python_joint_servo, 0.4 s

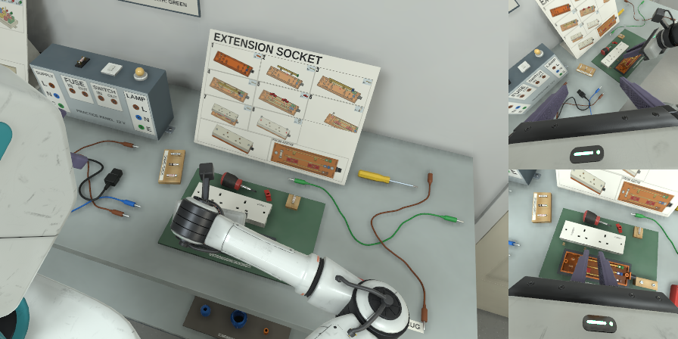R joints 72 34 -78 125 -135 93 76, 475 -81 64, 55 8 -83, 15 -99 1, 22. L joints 63 61 -21 133 -88 97 26, 413 204 266, 52 -39 -76, -61 -80 0, 128. Torso joints 338. Camera 51 -293 821, 59 21 -78, 36 -93 3
right.servo_j([1.256, 0.590, -1.368, 2.183, -2.357, 1.619, 1.333])
right.gripper.move(0.022)
left.servo_j([1.105, 1.062, -0.360, 2.315, -1.536, 1.687, 0.455])
left.gripper.move(0.128)
torso.move(0.338)

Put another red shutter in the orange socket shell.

right.servo_j([1.261, 0.770, -1.310, 1.958, -2.188, 1.222, 0.774])
